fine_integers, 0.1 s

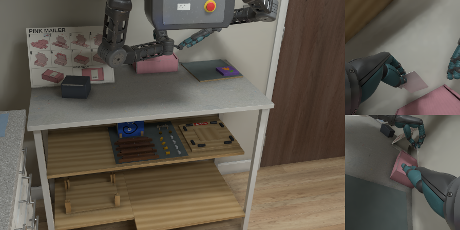R 528 -238 1000, 1 5 -100, 19 98 5, 30, tips 56 104 74, 27 144 97, 4 154 102, -17 145 97. L 538 -24 1088, 82 -1 -57, -57 1 -82, 0, tips 15 -42 124, 22 -52 125, 3 -52 125, -13 -49 121. Base. Camera -1502 486 1732, 85 -25 -47, -26 -96 4
52791,-23809,99961,3041,31237,775,2959,5563,10398,7434,2682,14353,9676,433,15360,10167,-1737,14512,9723,53794,-2375,108835,-16290,16575,-8652,0,1516,-4159,12358,2176,-5163,12454,346,-5175,12475,-1274,-4933,12067,0,0,0

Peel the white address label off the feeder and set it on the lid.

52808,-23819,99967,3042,31237,779,3000,5562,10397,7437,2694,14390,9714,433,15351,10178,-1715,14527,9741,53744,-2338,108855,-16288,16564,-8658,0,1516,-4659,12158,2076,-4663,12255,415,-4824,12249,-1208,-4868,12016,0,5,-1
